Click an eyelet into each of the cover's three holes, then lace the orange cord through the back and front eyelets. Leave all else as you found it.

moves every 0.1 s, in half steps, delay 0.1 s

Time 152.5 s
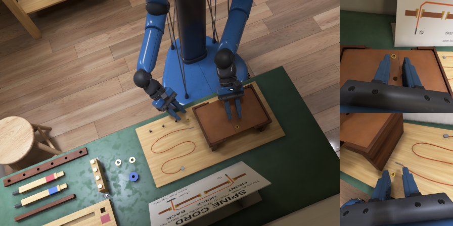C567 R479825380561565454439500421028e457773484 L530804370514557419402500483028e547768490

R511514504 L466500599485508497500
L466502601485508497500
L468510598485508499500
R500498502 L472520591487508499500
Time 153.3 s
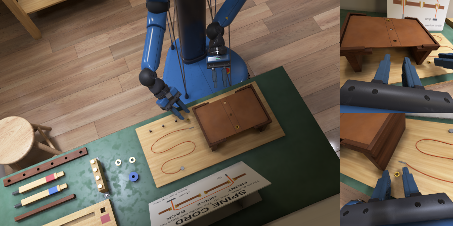C567 R481827381559566453437500422028e458773486 L519814405505540408400500494028e559773523

L505568505492506500500
L503550503494504499500
L502526501
hold
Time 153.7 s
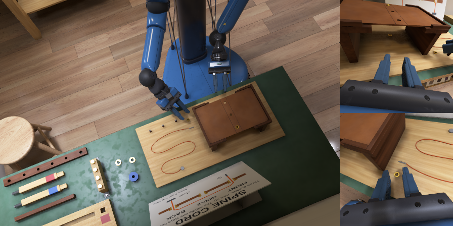C567 R481827381559566453437500422028e458773486 L520827406502534406400500498028e559773523

hold
R511514493
R520526487
R521526487 L500500500
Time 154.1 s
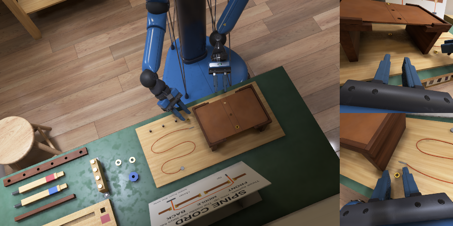C567 R482830380559566453437500422028e457773485 L520827407502534406400500498028e559773522

R516522488
R509514494
R502508500
hold
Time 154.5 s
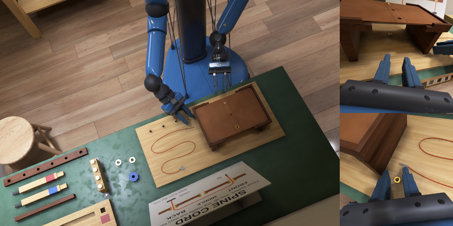C567 R485834378559566453437500422028e457773482 L520827406502535406400500498028e559773522

hold
hold
R500500500500500502472
hold
hold
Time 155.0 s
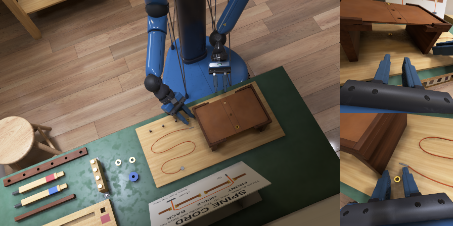C567 R485834378559566453437500422028e457773482 L520827406502535406400500498028e559773522

hold
hold
hold
hold
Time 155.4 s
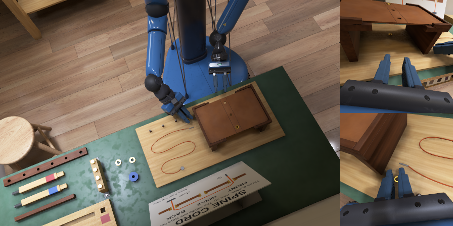C567 R485834378558566453437500422013e457773482 L520827406502534406400500498028e559773522

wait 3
R497490503
R493474506
R486460512
R480452519
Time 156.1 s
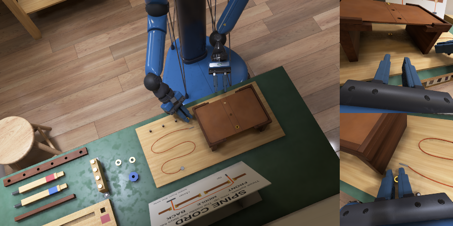C567 R485832379558566453437500422013e457773484 L520827406502535406400500498028e559773522

R481440523500498498500
R484422527500496498500
R489406529500494500500
R495402530500494500500
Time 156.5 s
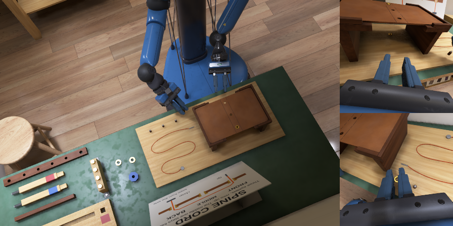C567 R480818383559566453438500421013e458773490 L520827406502534406400500498028e559773522

R507408531500494500500
R525424535500494500500
R548442536500494500500
R571462539500494500500
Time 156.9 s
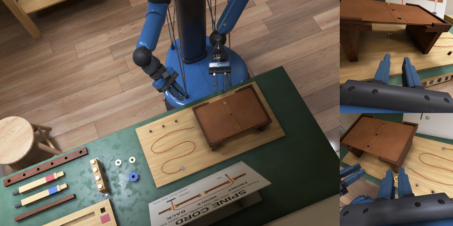C567 R482798391561566456441499419013e459772495 L520827406502534406400500498028e559773522

R587478537500494498500
R596494532500494498500
R594506516500494498500
R585516496500494498500
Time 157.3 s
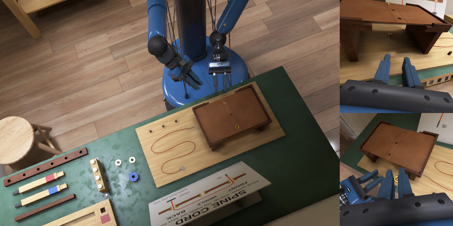C567 R500793398562566458445499417013e455771501 L520827407502534406400500498028e559773522

R572524466500494500500
R560532440502494500500
R548536425502494500500
R538536419500494500500
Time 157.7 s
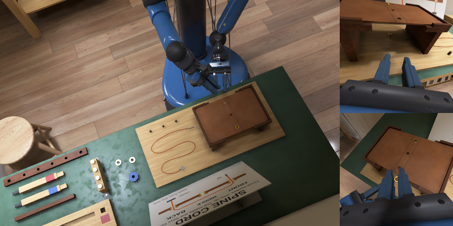C567 R516798392564566461448500414013e454773490 L520827407502534406400500498028e559773522

R528530428498496500500
R519522444498498500500
R510512465
R503504487
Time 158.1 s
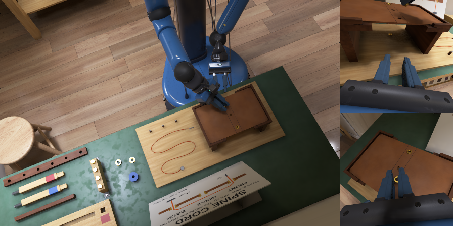C567 R523805377566566463451500413013e459773474 L520827406502535406400500498028e559773522

R500500498500500500500
R500500500
hold
R507504496
